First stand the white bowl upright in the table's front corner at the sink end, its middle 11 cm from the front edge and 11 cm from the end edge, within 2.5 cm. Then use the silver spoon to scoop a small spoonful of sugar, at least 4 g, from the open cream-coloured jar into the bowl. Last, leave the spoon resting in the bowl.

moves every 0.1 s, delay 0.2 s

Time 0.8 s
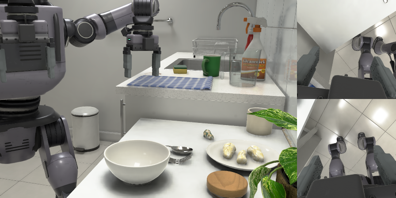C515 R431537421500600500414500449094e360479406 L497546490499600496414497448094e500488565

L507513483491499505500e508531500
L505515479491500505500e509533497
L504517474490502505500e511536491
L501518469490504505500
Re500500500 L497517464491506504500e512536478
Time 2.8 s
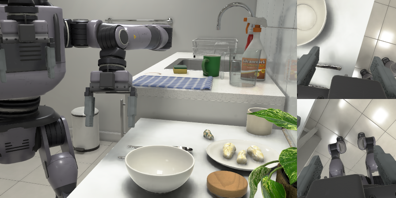C515 R431536421500600500414500449094e360479406 L479565418499593464402506517094e510515504

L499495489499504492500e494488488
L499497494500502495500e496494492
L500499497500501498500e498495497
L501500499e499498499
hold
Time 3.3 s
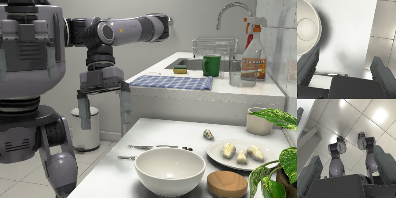C515 R431537421500600500414500449094e360478406 L478563412511592462405521525094e506507495

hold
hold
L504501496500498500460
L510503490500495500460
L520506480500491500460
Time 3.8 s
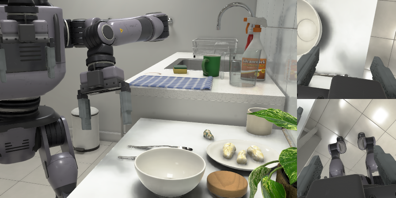C515 R431537421501600500414500449094e360479406 L478563411511592462405521525094e506507495

L528508472499487500460
L533510468499485500500
L532513468500486500500
L523520475500491500500
L512525484499496500500e491511488
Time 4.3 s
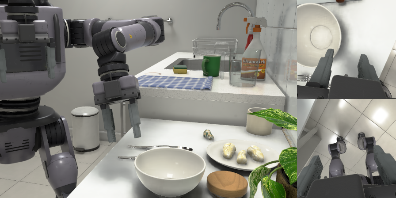C515 R431537421500600500414500449094e360479406 L491567399518592465402521505046e502510488

L506525491
L504523493
L503517495
L502511497
L501504498
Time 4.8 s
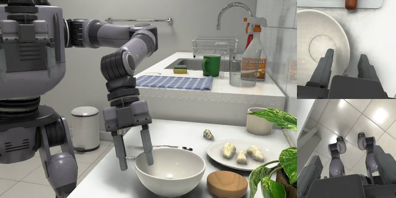C515 R431537421500600500414500449094e360479406 L497580392520592466402520499046e497516481

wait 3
L500500500500500500460
L500500500500500500460
L500500500500500500460
hold
L500500500500500500477
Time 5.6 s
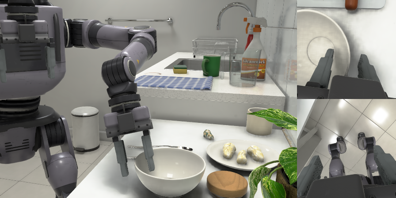C515 R431537421500600500414500449094e360479406 L497581392520592466402521499046e496518480

hold
hold
hold
hold
hold
hold
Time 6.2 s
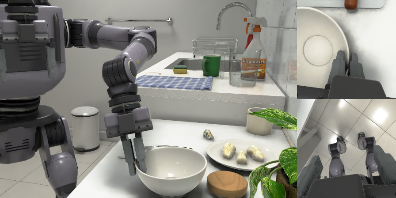C515 R431537421500600500414500449094e360479406 L497582392519592466402520499011e496518480

hold
hold
L500497500
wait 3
L500493500
L500486501500499499500
L501475506500497499500
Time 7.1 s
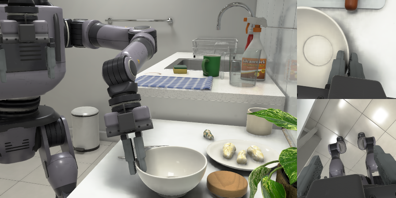C515 R431537421500600500414500449094e360479406 L497581392519592466402520499011e496518480

L502469514500495499500
L505476529500490499500e515482520
L506488542500485499500
L507498549500482500500
L507500550500482500500
